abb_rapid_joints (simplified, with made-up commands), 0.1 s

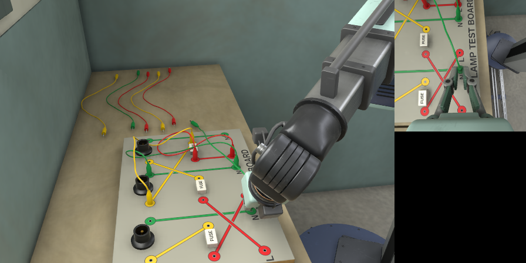R joints -76 74 71 73 -25 -99 135, 257 456 36, 31 -48 -82, -84 -54 0, 10. Torso joints 706. Base. Camera 119 967 528, 38 -76 -53, -90 -44 -2
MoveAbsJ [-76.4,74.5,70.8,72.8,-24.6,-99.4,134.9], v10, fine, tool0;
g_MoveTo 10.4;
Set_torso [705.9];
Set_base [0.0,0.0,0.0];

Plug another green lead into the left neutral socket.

MoveAbsJ [-76.4,74.2,71.1,73.0,-24.6,-99.0,135.0], v20, fine, tool0;
g_MoveTo 0.0;
